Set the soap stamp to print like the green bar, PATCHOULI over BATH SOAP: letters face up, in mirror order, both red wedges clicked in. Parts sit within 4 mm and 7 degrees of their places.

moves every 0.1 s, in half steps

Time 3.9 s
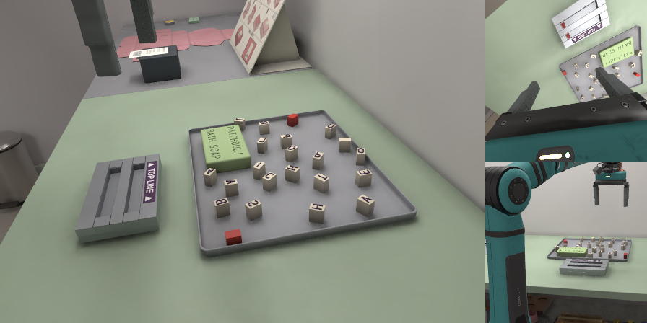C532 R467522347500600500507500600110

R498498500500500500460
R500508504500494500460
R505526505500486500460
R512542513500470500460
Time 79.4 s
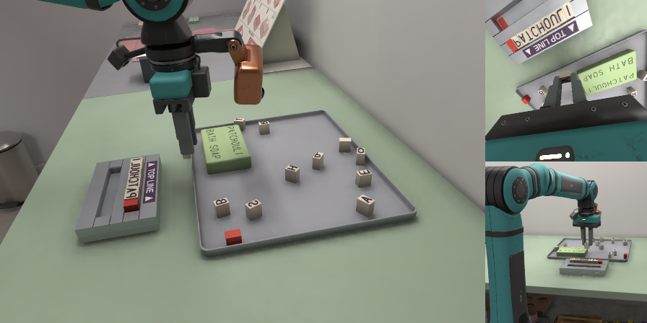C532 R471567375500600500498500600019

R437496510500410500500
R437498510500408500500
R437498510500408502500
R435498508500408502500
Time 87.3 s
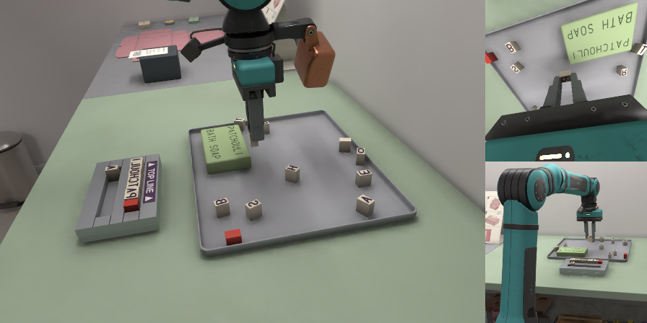C532 R496567382501600500478500597019

R367498502500404502500
R367498502500404502500
R367496502500404500500
R367496502500404500500
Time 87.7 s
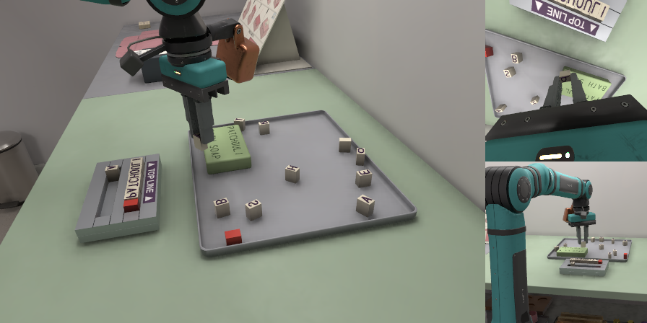C532 R474567382501600500429501570019

R367498502500404502500
R369498502500404502500
R371500504500406502500
R379502503500412502500
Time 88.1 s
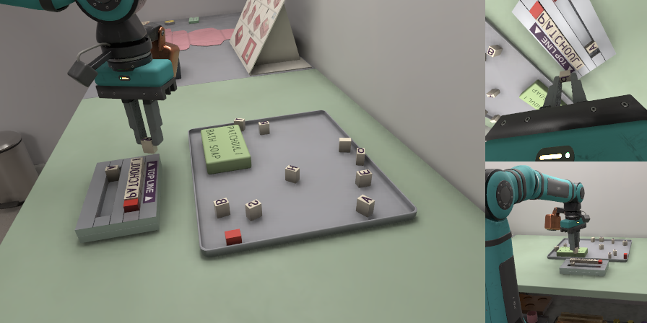C532 R452567383501600500402501522019

R392506503500422502500
R416512502500438502500
R438514502500454502500
R464512500500474502500
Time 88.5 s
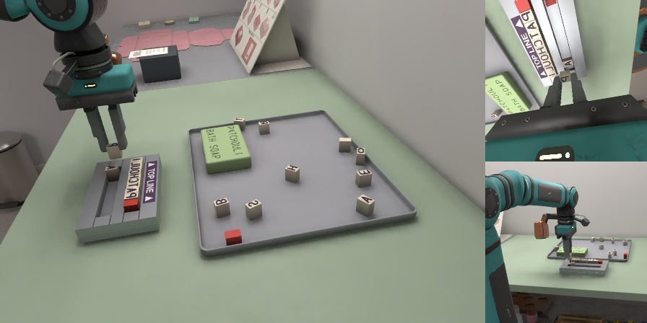C532 R438569383500600500401500486019

R482506500500488500500
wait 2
R498498500500500500500
hold
R498504498
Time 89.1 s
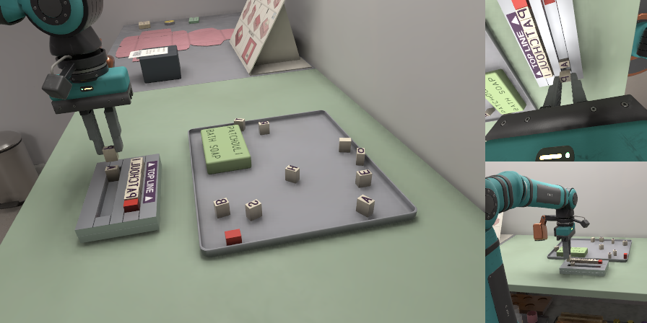C532 R437570383500600500401500483019

R496514497
R495522495
R496522497
R498520498
